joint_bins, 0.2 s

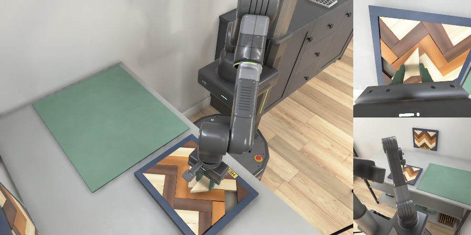R joints -41 53 70 0 57 29, 550 332 79, 0 0 -100, 21 -98 0, 38. Torso joints 460. Base. Camera 889 605 855, -42 -52 -74, -78 63 0

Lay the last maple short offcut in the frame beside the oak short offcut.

111 130 125 127 128 100 68 128 128 128 128
